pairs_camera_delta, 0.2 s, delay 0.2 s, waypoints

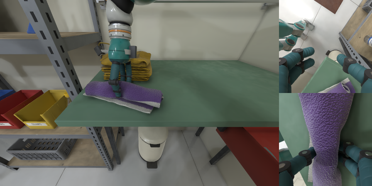R -60 -9 311, -5 93 36, 23 -34 91, 25, tips 0 -22 146, 12 19 146, -12 20 147. L -277 -2 157, 5 85 52, -46 -44 77, 40, tips 0 29 145, 12 -28 146, -12 -28 147. Base. Head 8 35. Camera 1056, 0 -82 -57

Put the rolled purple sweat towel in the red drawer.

R: position x=+0 y=-5 z=-3 rotation rx=+0.3 ry=-0.1 rz=+0.0 grip=-1 thumb thumb_x=+0 thumb_y=+2 thumb_z=-1 index index_x=+0 index_y=-1 index_z=+0 middle middle_x=+0 middle_y=+0 middle_z=+0 | L: position x=+0 y=-1 z=+0 rotation rx=-0.1 ry=+0.2 rz=+0.3 grip=+1 index index_x=+0 index_y=-1 index_z=+0 middle middle_x=+0 middle_y=-1 middle_z=+0 | base forward=+0 left=+0 turn_left=+0.0
